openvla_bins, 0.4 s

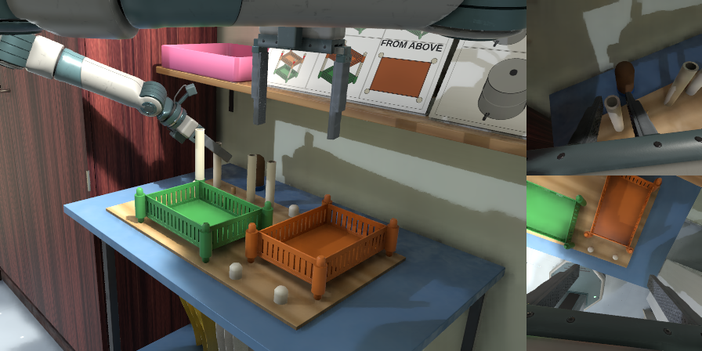R 52 -85 801, -5 94 33, 84 22 -50, 128. L -114 -61 1379, 66 52 55, 45 32 -84, 42. Base. Camera 1275, 4 -94 -34

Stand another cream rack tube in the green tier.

128 128 128 128 128 128 255 128 128 128 128 128 128 5 128 128 128
